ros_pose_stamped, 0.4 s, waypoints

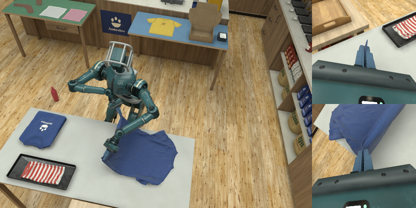R 290 180 1025, 17 65 -74, 91 -39 -13, 3. L 685 326 1020, 84 -6 -54, -22 -94 -25, 3. Base. Camera 1291 988 2618, -59 -29 -75, -51 86 7
right_pose: {position: {x: 0.2899, y: 0.1802, z: 1.0252}, orientation: {x: -0.791, y: -0.494, z: -0.264, w: 0.246}}
right_gripper: {position: 0.0031}
left_pose: {position: {x: 0.6854, y: 0.3255, z: 1.0197}, orientation: {x: -0.863, y: 0.160, z: -0.476, w: 0.056}}
left_gripper: {position: 0.0028}
base: {forward: 0.0000, left: 0.0000, turn_left: 0.000}

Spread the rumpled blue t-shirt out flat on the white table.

right_pose: {position: {x: 0.3054, y: 0.1357, z: 0.9785}, orientation: {x: -0.833, y: -0.430, z: -0.259, w: 0.233}}
right_gripper: {position: 0.0052}
left_pose: {position: {x: 0.7017, y: 0.2817, z: 0.9734}, orientation: {x: -0.868, y: 0.169, z: -0.461, w: 0.069}}
left_gripper: {position: 0.0000}
base: {forward: 0.0001, left: -0.0001, turn_left: 0.000}
